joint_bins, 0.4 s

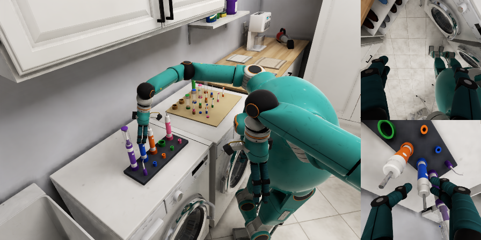R joints 102 43 -73 77 -95 83 138, 607 -88 157, 26 4 -97, -14 99 1, 37, tips 0 -27 146, 12 27 147, -12 27 147. L joints 70 112 -20 136 -49 100 -34, 246 312 277, 0 1 -100, 0 -100 -1, 126, tips 0 75 145, 12 -74 147, -12 -74 147. Torso joints 464. Base. Camera 446 726 772, -3 -83 -55, -99 8 -7

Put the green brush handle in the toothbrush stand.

145 130 136 117 141 146 119 77 128 128 128 128 127 128 128 127 128 128 128 128 128 128 128 128 255 128 128 128 128 128 128 128 128 128 128 128 128 128
